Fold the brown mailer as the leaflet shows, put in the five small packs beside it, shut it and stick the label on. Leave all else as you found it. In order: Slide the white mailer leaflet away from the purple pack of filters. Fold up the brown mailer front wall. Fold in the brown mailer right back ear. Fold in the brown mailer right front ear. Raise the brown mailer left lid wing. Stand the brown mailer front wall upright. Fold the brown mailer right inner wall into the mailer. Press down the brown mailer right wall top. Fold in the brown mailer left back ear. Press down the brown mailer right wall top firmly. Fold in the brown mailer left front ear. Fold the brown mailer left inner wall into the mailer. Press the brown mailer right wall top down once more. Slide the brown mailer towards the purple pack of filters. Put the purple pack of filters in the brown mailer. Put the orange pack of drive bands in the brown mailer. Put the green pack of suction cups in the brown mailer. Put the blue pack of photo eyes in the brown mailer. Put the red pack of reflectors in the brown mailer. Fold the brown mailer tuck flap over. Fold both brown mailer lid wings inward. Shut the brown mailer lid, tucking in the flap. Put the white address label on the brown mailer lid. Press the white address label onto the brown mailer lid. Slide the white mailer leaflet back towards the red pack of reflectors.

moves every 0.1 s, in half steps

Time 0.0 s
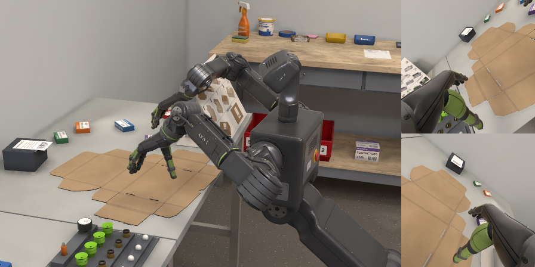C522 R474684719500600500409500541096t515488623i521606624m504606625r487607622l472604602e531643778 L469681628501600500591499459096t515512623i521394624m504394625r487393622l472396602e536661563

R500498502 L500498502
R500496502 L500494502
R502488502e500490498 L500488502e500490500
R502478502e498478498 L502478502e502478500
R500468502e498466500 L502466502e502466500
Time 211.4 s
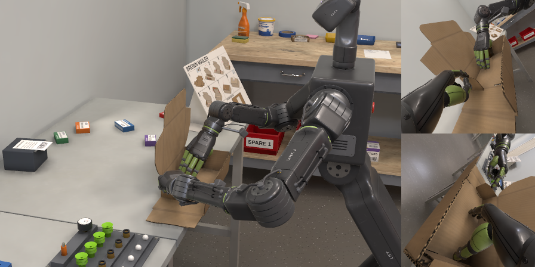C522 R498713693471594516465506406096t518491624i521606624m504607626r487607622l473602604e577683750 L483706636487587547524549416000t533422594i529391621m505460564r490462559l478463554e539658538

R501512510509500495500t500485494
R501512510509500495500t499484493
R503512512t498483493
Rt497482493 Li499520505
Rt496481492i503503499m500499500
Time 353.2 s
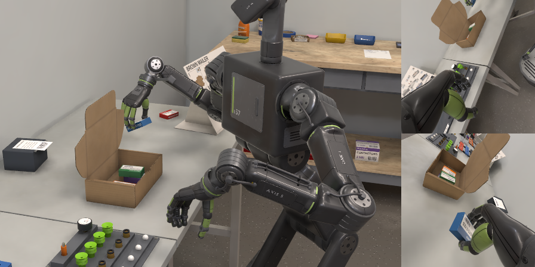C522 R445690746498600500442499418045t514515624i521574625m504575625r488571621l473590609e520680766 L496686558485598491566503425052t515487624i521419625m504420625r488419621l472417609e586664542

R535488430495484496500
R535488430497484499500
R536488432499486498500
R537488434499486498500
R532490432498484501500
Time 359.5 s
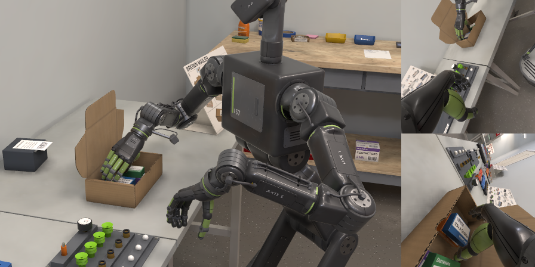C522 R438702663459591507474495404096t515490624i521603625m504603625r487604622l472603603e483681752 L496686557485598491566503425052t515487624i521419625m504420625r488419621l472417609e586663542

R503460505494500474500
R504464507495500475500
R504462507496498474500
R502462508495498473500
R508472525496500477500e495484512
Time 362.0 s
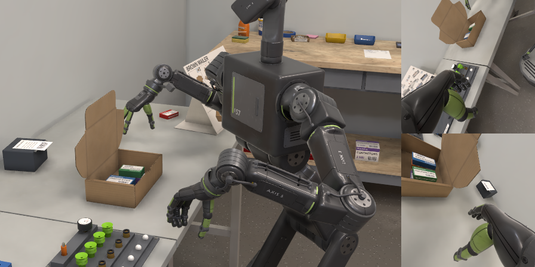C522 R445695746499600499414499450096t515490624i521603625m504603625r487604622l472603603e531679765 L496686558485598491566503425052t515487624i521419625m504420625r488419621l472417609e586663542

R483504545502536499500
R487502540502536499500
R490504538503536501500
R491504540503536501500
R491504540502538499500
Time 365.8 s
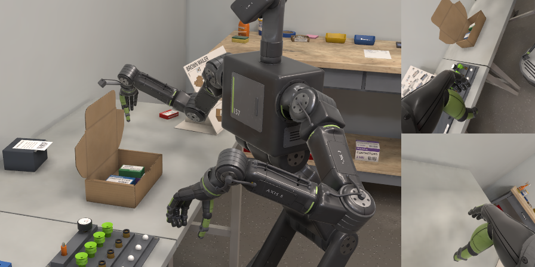C522 R426703807507600503478499598096t515490624i521603625m504603625r487604622l472603603e499679763 L496686558485598490566503425052t515487624i521419625m504420625r488419621l472417609e586663542

R502498499e472532456
Re466534450
Re467528452
R502498499e464524451
Re463520450
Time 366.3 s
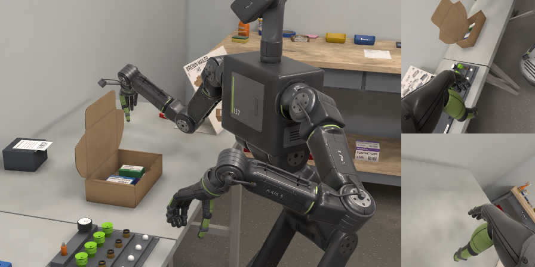C522 R426703807506600502478499598096t515490624i521603625m504603625r487604622l472603603e491687751 L496686558485598490566503425052t515487624i521419625m504420625r488419621l472417609e586663542

R503500498e466514455
R503498498502502499500e481506476
R502498499e494502494
hold
hold
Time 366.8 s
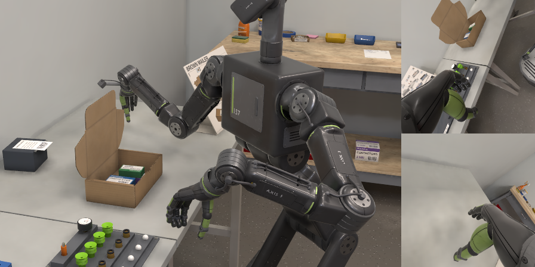C522 R426703807507600503479499598096t515490624i521603625m504603625r487604622l472603603e486689745 L496686558485598491566503425052t515487624i521419625m504420625r488419621l472417609e586663542

R520500518500514500500t500499500i500502500m500502500r500501500l500501499
R537502539500528500500r500502500
R545502548500534500500t500499500
R545502548500534500500
R545502548501536502500
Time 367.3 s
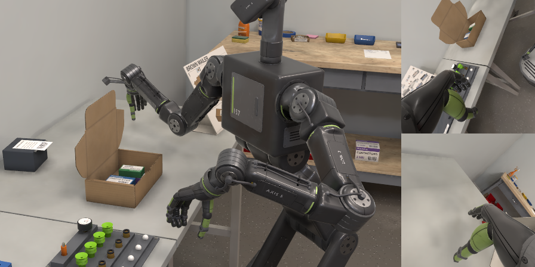C522 R435704817507600501502499600096t515489623i521603625m504605625r487606622l473600604e485687748 L496686558485598491566503425052t515487624i521419625m504420625r488419621l472417609e586663542

R544502546501536502500
R543500545500534500500
R543502545500534500500
R544502546502534499500
R548502546502534499500
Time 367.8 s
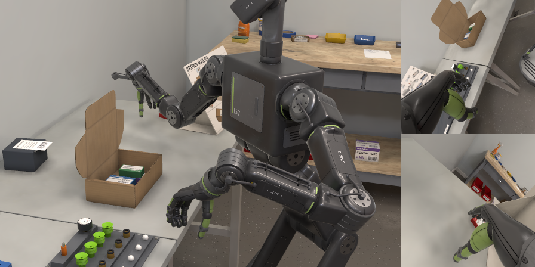C522 R446705830507600499534499594096t515489623i521603625m504605625r487606622l473600604e483681753 L496686558485598491566503425052t515487624i521419625m504420625r488419621l472417609e586663542

R562502547502534499500
R578504549503532498500
R586504551503530498500
R579504546503528498500
R549500527503518498500
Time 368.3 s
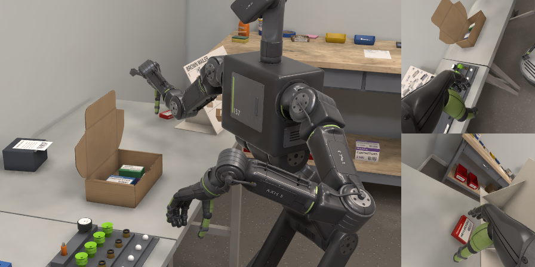C522 R465707843507600498561497580096t515489623i521603625m504605625r487606622l473600604e486676760 L496685558485598491566503425052t515487624i521419625m504420625r488419621l472417609e586663542

hold
R502496499
hold
R501500497t500505501i500496500m500495500r500495500l499495503
R502512496500502500500
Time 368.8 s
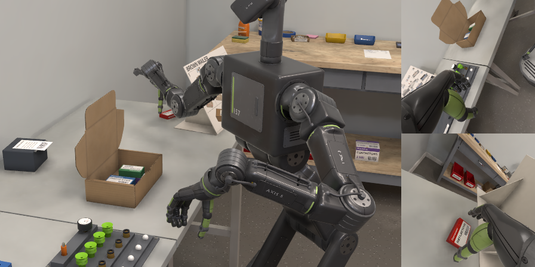C522 R467707845508600499563496578096t515489623i521603625m504605625r487606622l473600604e487676761 L496686558485598491566503425052t515487624i521419625m504420625r488419621l472417609e586663542

R502524496t500507501m500495500r500495500
R502530496t500505500i501502499m500495500r500495500l500497501
R502530496500502500500t500504500i501504498m500495500r500495500
R502516496t500503500m500495500r500495500l500496502
Rt500504500i500509498m500495500r500495500l500490502
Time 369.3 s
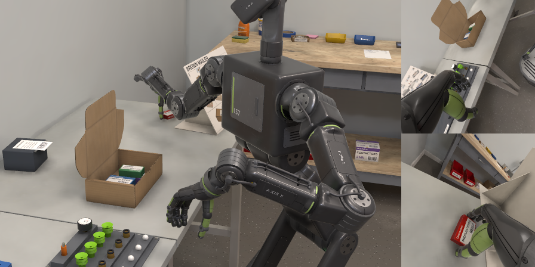C522 R468714844508600499564496577083t515498624i521595627m504596625r487596622l472593608e487677760 L496686558485598490566503425052t515487624i521419625m504420625r488419621l472417609e586663542

R501502497t500505500m500495500r500495500
R501502497t500505500m500495500r500495500
Rt500506500m500495500r500495500l500496500
Rt500506500m500495500r500495500l500496500
Rt500507500m500495500r500495500l500496500
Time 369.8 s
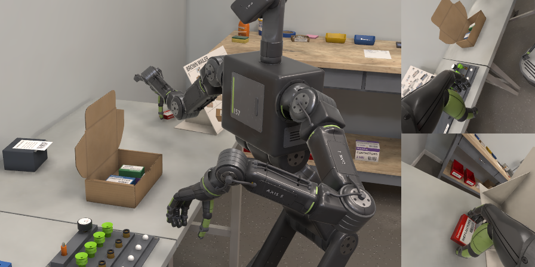C522 R467714844508600499564496577079t515501624i521602626m504588625r487588621l472581609e487677760 L496686558485598491566503425052t515487624i521419625m504420625r488419621l472417609e586663542

Rt500507500m500495500r500495500l500496500
Rt500507500m500495500r500495500l500496500
Rt501506501i500501500m500499500r500504500l500506501
Rt501515500i500496501m500498499l500514499
Rt501523499i500491502m500496499
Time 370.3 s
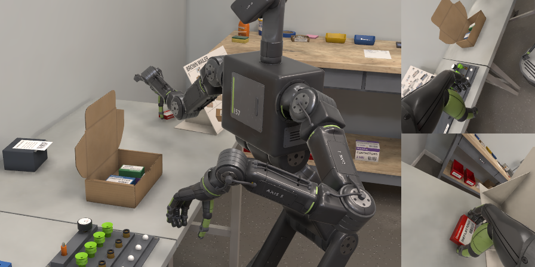C522 R468714844507600499564496577075t515504624i521601626m504586625r487587622l472585610e487677760 L496686558485598491566503425052t515487624i521419625m504420625r488419621l472417609e586663542

Rt501525499i500490502m500493499
Ri500492502m500488499r500499500l501500500
Rt501519498i500495501m501484498r500497500l500498501
Rm501483498r500496500
R502500499t500519498r500496500
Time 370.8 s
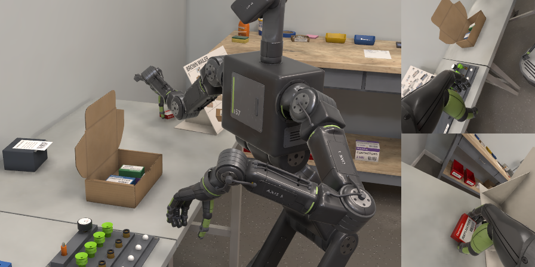C522 R468714844508600499564496577065t515509624i521591628m504588626r487588622l472589609e487677760 L496686558485598491566503425052t515487624i521419625m504420625r488419621l472417609e586663542

R498484497r500496500
R488466491500498500500
R461462477500486500500e493502492
R434470460498472501500e490510483
R420478452497466502500
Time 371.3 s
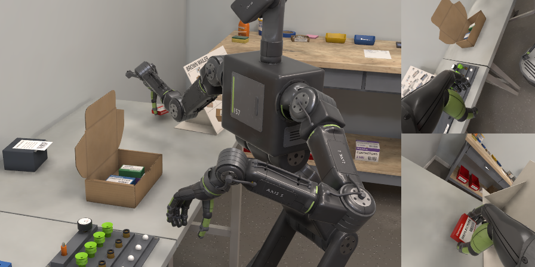C522 R457707838508600499553497585065t516509625i521591628m504588626r487587622l472589609e486678758 L496685558485598490566503425052t515487624i521419625m504420625r488419621l472417609e586663542

R423480453497466502500
R438486453498466501500t498520498m501485498r501498500
R452490454501466502500
R460492452499466503500
R463492452498466501500
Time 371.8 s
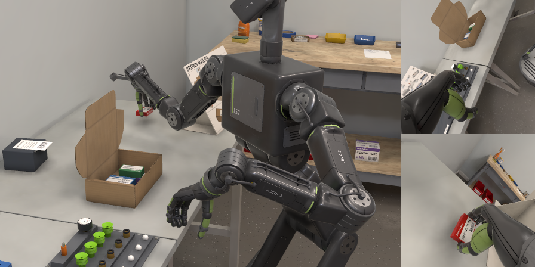C522 R442704825507600500523498597065t515509625i521591628m504588626r488587622l472589609e484683751 L496686558485598490566502425052t515487624i521419625m504420625r488419621l472417609e586663542

R460492452500464500500
R458494453500464500500
R460494452500466500500
R461492453498466501500e507514489
R461492453498466501500e508512490
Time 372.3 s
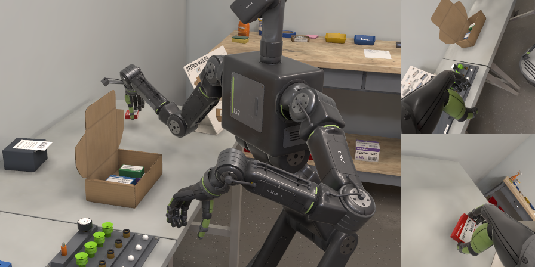C522 R430703812507600502490498599065t515509625i521591628m504588626r488587622l472589609e485688746 L496686558485598491566503425052t515487624i521419625m504420625r488419621l472417609e586663542

R464492454500466500500e507510489
R479492452501464502500e517516485
R499492454499464503500t497520498r500497500
R507490454498464501500
R510490454498464501500
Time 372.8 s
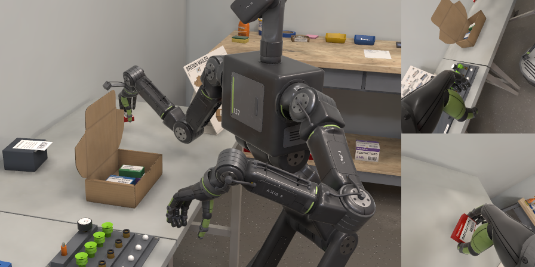C522 R427702799505600504457498590065t514509624i521591628m504588626r487587622l472589609e491692743 L496686558485598490566503425052t515487624i521419625m504420625r488419621l472417609e586663542

R509492453498462501500
R507492454498464501500
R506492455498464501500
R506492455498464501500
R507492454500462500500
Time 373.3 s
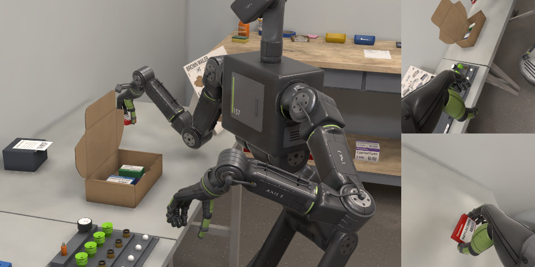C522 R429700787503600505429498570065t514509624i521591628m504588626r487587622l472589609e498696740 L496686558485598491566503425052t515487624i521419625m504420625r488419621l472417609e586663542

R507494456498466501500
R505494474498480501500
hold
hold
hold
R501498502500500500500t500521498i499499500
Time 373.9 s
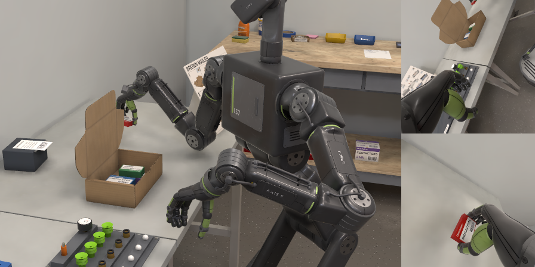C522 R429699782502600505421499561065t514509624i521591628m504588626r487587622l472589609e501697739 L496686558485598491566503425052t515487624i521419625m504420625r488419621l472417609e586663542

R502498499500498500500
R505494485500486500500
R510490471500472500500
R515488466500466500500
R515486466498466501500
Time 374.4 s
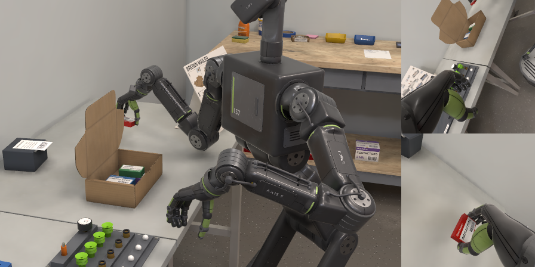C522 R432698776501600505410498543065t514509625i520591628m504588626r487587622l472589609e504698740 L496686558485598491566503425052t515487624i521419625m504420625r488419621l472417609e586663542

R514486464498468501500
R514488464500468500500
R512488465499466498500
R512488465497466499500
R513488467498466501500
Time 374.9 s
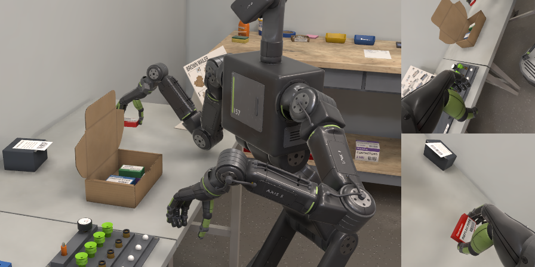C522 R435695766499600504401499513065t514509625i520591628m504588626r487587622l472589609e508698741 L496686558485598491566503425052t515487624i521419625m504420625r488419621l472417609e586663542

R515488466498466501500
R514488464500468500500e520490523
R512488465500468500500e528484535
R512486465497466499500e529480537
R512486465497466499500e527478538
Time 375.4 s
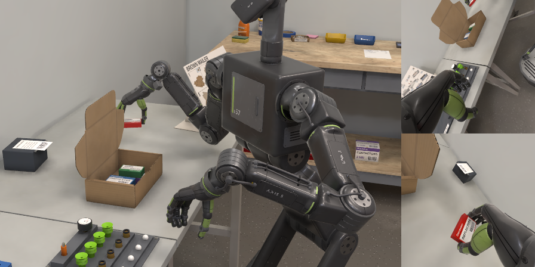C522 R438692757498600503402499482065t514509625i520591628m504588626r487587622l472589609e514695748 L496685558485598491566503425052t515487624i521419625m504420625r488419621l472417609e586663542

R512488465500466500500e526478536
R514490464500466500500e526476536
R519492458497468499500e533474536
R526496454497468499500e531480526
R532498451497468499500e522492510
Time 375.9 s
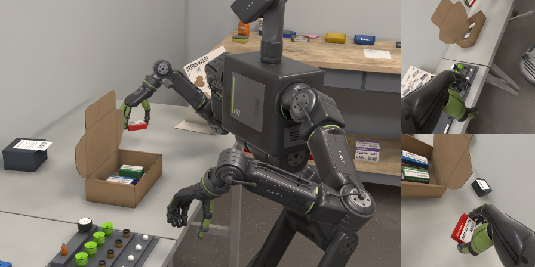C522 R444690746498600502412499452065t514509625i520591628m504588626r487587622l472589609e522689757 L496686558485598491566503425052t515487624i521419625m504420625r488419621l472417609e586663542

R530498449497466499500e515496502
R530500449499466498500e523484515
R530500449499466498500t498520497i501499500e523480519
R532498451497468499500
R532498451496468498500
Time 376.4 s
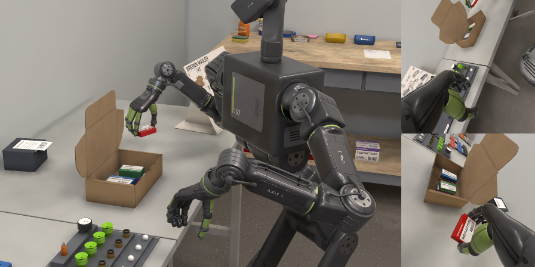C522 R452690732498600500431499427065t514509624i521591628m504588626r487587622l472589609e527686760 L496686558485598491566503425052t515487624i521419625m504420625r488419621l472417609e586663542

R530500449498466497500
R525500448499466498500
R506500431499466498500
R484502414500466500500
R473504404498464501500
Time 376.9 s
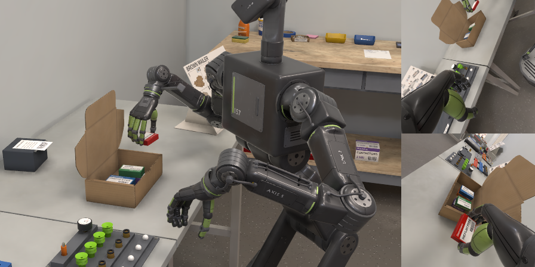C522 R455691713500600500459499409065t514509624i521591628m504588626r487587622l472589609e520685761 L496686558485598490566503425052t515487624i521419625m504420625r488419621l472417609e586663542

R473504404498466501500
R473500407499478503500
R475498410500490504500e424498485
R475498410
R473496411499500505500
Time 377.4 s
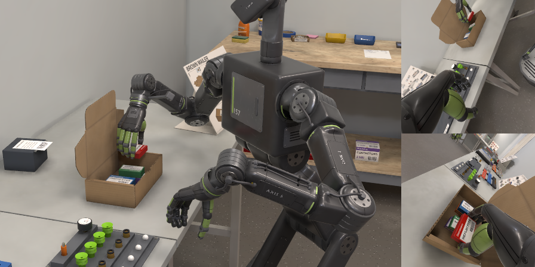C522 R448692689498600500473500404065t514509624i521591628m504588626r487587622l472589609e498682759 L496686558485598490566503425052t515487624i521419625m504420625r488419621l472417609e586663542

R473496411499500505500t500520498r501497500
R474496413499498505500e429506451
R474496413499498505500e436512438
R475502415499500505500e445516435
R478530436498500508500e480520454
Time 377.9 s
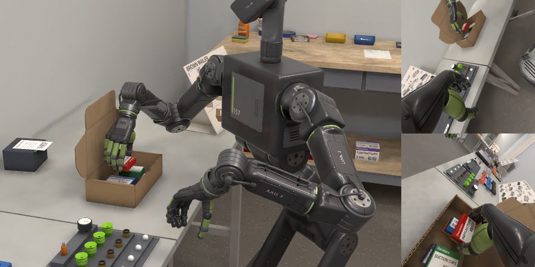C522 R441693665494600501475499403065t515509624i521591628m504588626r487587622l472589609e479684746 L496686557485598490566503425052t515487624i521419625m504420625r488419621l472417609e586663542

R484556465499500510500e516526479
R493552488500502507500
R497532499
R499516503
hold
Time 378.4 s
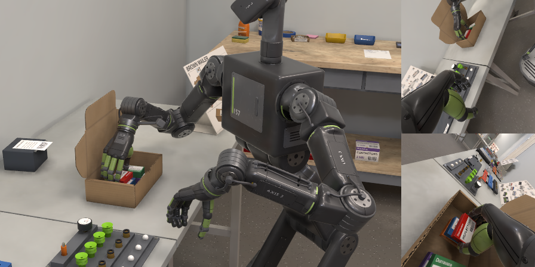C522 R439703663490599501474498403065t515509624i521591628m504588626r487587622l472589609e483688744 L496686558485598491566503425052t515487624i521419625m504420625r488419621l472417609e586663542

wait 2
Rt499515499i499499500m500489499r500498500
Rt500505500i500499500m500496500r500499500
Rt500499500i500501500m500501500r500501500l500501500
Rt500497500i501504500m500503500r500504500l500503499
Rt500496500i500505500m500505500r500506500l500505498
Rt501484500i500508499m500515500r501513500l500511495
Rt500484500i500508498m500512500l500510495
